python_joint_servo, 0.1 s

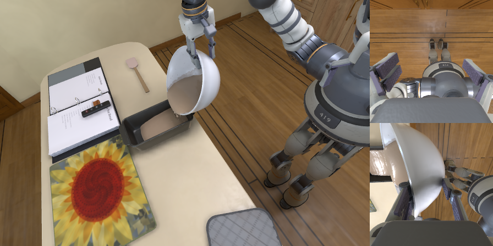R joints 160 17 33 45 -32 -116 100, 414 -271 252, -11 -1 -99, -99 1 11, 46. L joints 170 22 74 80 -30 -111 62, 265 96 291, 0 0 -100, 0 -100 0, 120. Torso joints 421. Camera 660 226 656, -16 -58 -80, -89 43 -13
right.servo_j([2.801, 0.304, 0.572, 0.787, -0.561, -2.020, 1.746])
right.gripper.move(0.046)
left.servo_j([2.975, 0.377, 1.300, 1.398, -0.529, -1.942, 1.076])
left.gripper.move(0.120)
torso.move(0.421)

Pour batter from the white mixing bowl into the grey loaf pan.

right.servo_j([2.812, 0.305, 0.573, 0.792, -0.563, -2.012, 1.749])
right.gripper.move(0.045)
left.servo_j([2.975, 0.380, 1.299, 1.403, -0.528, -1.940, 1.077])
